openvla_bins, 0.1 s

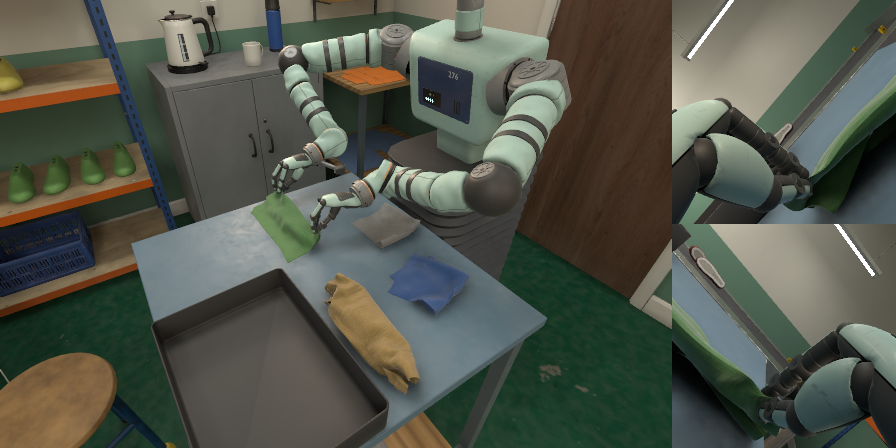R -151 -93 1003, -50 83 24, -65 -18 -74, 0, tips 13 31 105, 18 42 105, 2 41 106. L -46 9 866, -51 83 24, 72 25 64, 0, tips 13 -31 105, 18 -39 104, 7 -41 106. Base. Camera 576, -1 -80 -60

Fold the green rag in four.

130 129 130 128 128 128 2 128 128 128 128 128 128 128 128 128 130 129 130 128 128 128 0 128 128 128 128 128 128 128 128 128 128 128 128
